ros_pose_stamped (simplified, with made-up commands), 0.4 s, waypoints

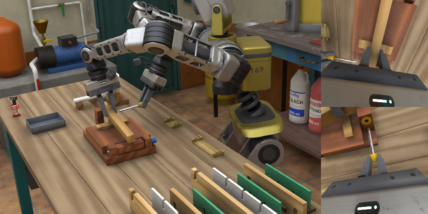R 350 47 922, 49 18 -85, 34 -94 0, 17. L 467 153 946, -18 14 -97, 93 33 -12, 23. Base. Camera 394 1700 1572, -6 -93 -37, -99 9 -6
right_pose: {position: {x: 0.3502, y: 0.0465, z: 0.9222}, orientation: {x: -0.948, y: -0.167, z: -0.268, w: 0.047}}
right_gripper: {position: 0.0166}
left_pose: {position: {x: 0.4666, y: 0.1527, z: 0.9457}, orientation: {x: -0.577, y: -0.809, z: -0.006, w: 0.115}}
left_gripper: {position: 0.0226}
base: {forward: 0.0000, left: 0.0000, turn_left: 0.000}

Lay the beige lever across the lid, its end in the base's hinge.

right_pose: {position: {x: 0.3503, y: 0.0466, z: 0.9222}, orientation: {x: -0.948, y: -0.167, z: -0.268, w: 0.047}}
right_gripper: {position: 0.0004}
left_pose: {position: {x: 0.4648, y: 0.1535, z: 0.9320}, orientation: {x: -0.573, y: -0.814, z: -0.053, w: 0.082}}
left_gripper: {position: 0.0000}
